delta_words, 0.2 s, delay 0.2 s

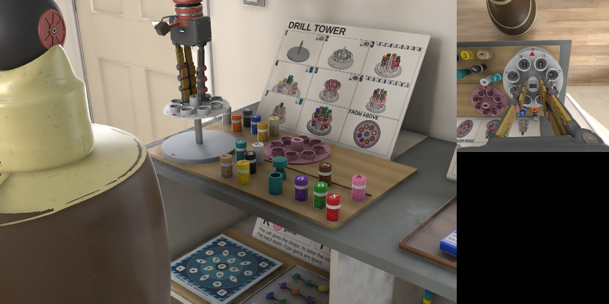R -98 394 1283, 1 100 0, -73 1 68, 28. Base. Camera 550, -2 40 92, 100 5 0

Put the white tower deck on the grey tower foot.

R down 29 near 1 tipaway 0 close 10
